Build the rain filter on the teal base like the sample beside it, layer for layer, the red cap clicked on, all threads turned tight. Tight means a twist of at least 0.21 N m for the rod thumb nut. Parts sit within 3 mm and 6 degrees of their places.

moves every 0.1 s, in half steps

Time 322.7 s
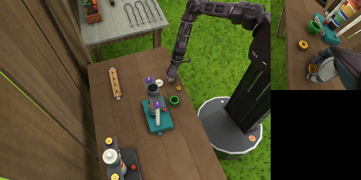C556 R529768444500600500448500415025t513518605i520556606m505556606r492534556l482533550e562672500

Rt501510498i499496499m500498499r500500498l500500499
Rt501515496i499494498m500496498r500500497l500500498
Rt501513497
R502490498t501513497i499492498m500493498r500500498l501500498
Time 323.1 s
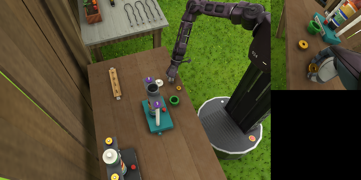C556 R529768444500600501448500415023t513520604i520556605m505557605r492534554l482533548e563672500

R500474498r500500498l501500498
R496452490500496500500r500500498
R488432476500492500500
R484426470500490500500i499493498r500500498l500500498e474432482
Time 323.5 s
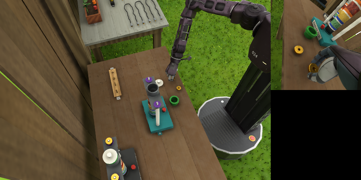C556 R528759442500600500451500413023t513520604i520555606m506556605r492534551l483533546e560664499

R484442474500490500500e482450484
R486456478500490500500e490470490
R486462478500492500500r500501498l500501499e492480494
R488462476500492500500
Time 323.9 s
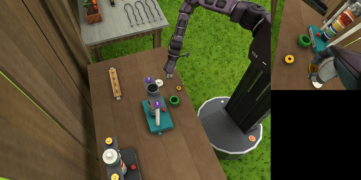C556 R524748438500600500456500410023t513520604i520555605m506556605r492534549l482533544e558656497

R482448468500488500500e498484498
R474426456500484500500e504498506
R472412450500482498500t502513497r500501499l500501499e504504506
R470410452500480500500e494504494
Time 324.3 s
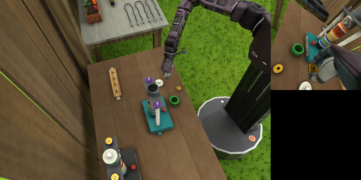C556 R519734430500600500466500406023t513520604i520555605m506556605r492535548l482534544e558654497

R468408452500480500500
R468408452500482500500
R470408452500482500500t501513497r499501499
R474408452500482500500
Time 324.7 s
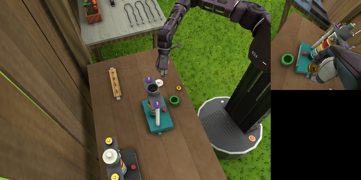C556 R512715420500600500480500402023t513520605i520555605m506556605r492536547l482535543e554651492

R474408452500482500500
R470410450500484500500e474466450
R458418448500482500500e469468436
R446428444500482502500e465476420
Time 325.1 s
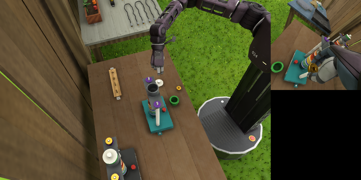C556 R504696410500600500493500400023t513520605i520555605m506556605r491536547l482535543e548645481

R440450447500482502500
R438472453500484500500
R452494466500490500500
R472510480500494502500
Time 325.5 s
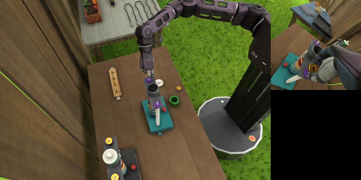C556 R493689401501600500504500400023t513520605i520555605m506556605r491536547l482535543e541645463

R490512492
R498506498
hold
hold
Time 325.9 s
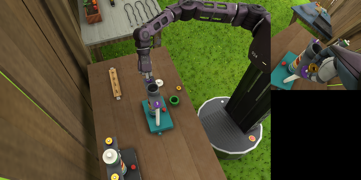C556 R490691399500600500506500400023t513520605i520555605m506556605r491536547l482535543e541646460

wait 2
R504498498
R504500496
R504506498
R504510498
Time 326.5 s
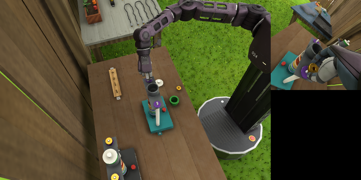C556 R490692399500600500506500400023t513520605i520555605m506556605r491536547l482535543e540647460

R504510500
R504510500
R504510498
R502510498
